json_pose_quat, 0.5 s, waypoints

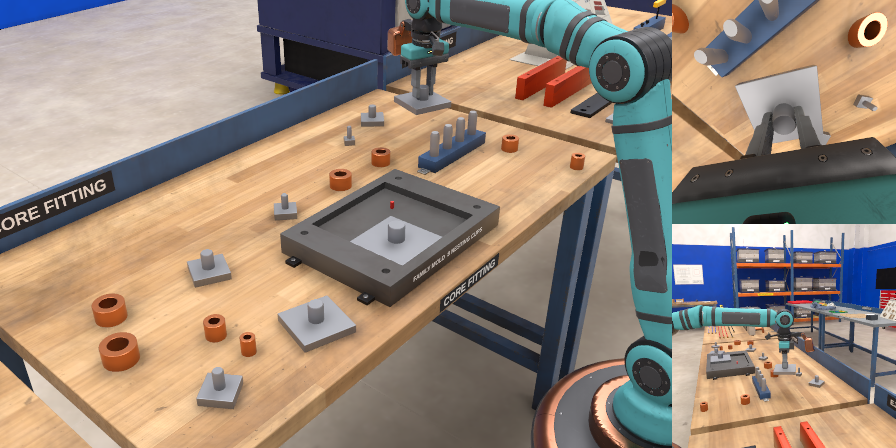R 804 -173 989, 1 1 -100, 37 93 1, 29. Camera -150 1231 1619, 57 -64 -51, -75 -66 -2
{"arm": {"position": [0.804, -0.173, 0.989], "rotation": [0.003, 0.186, 0.982, 0.003], "gripper": 0.029}}

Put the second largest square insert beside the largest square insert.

{"arm": {"position": [0.669, -0.005, 1.018], "rotation": [0.002, 0.106, 0.994, 0.017], "gripper": 0.000}}
